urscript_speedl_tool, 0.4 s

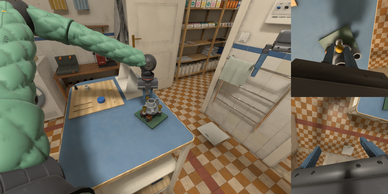R 404 157 312, 0 100 0, -77 0 64, 110. L 11 409 560, 0 100 -1, 100 0 4, 27. Base. Head 26 36. Camera 1372, 0 59 81, 100 0 0

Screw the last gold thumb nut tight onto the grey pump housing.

speedl(in_tool([0.000, 0.000, 0.000, 0.00, 0.00, 0.00]), a=5) # right
rq_move(0) # right
speedl(in_tool([0.000, 0.002, -0.001, -0.01, 0.02, -2.09]), a=5) # left
rq_move(192) # left
set_base([0.000, 0.000, 0.000])
set_head([0.00, 0.00])
